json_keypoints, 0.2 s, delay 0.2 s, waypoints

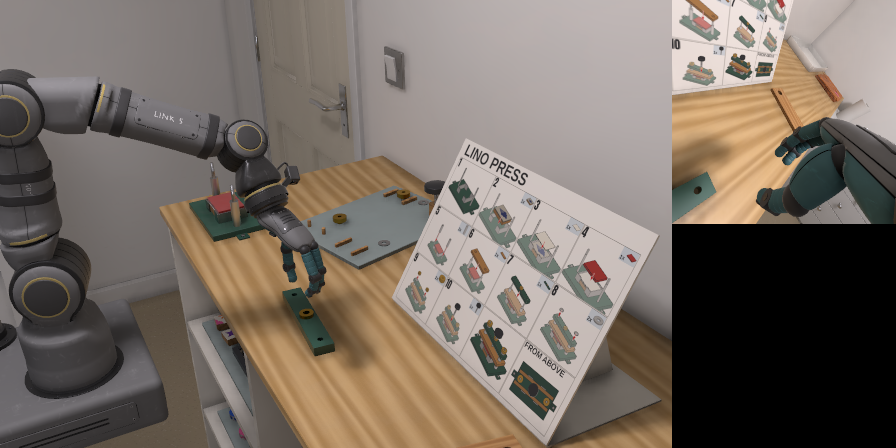R 392 -160 1091, -1 -1 -100, 23 -97 1, 38, tips 13 14 104, 20 64 105, 6 65 105. Base. Camera 64 -1092 1652, 35 83 -43, 91 -42 -7
{"arm": {"points": [392.9, -159.3, 1210.5, 385.4, -132.2, 1090.3, 398.7, -188.5, 1090.7], "thumb": [12.9, 14.2, 104.0], "index": [19.8, 64.5, 105.1], "middle": [5.8, 64.8, 105.4]}, "base": [0.0, 0.0, 0.000]}

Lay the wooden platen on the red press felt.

{"arm": {"points": [401.4, -201.3, 1198.9, 390.6, -161.4, 1078.8, 410.5, -242.6, 1079.1], "thumb": [12.9, -0.6, 104.1], "index": [19.8, 79.3, 105.1], "middle": [5.8, 79.5, 105.4]}, "base": [-0.5, -0.9, 0.000]}
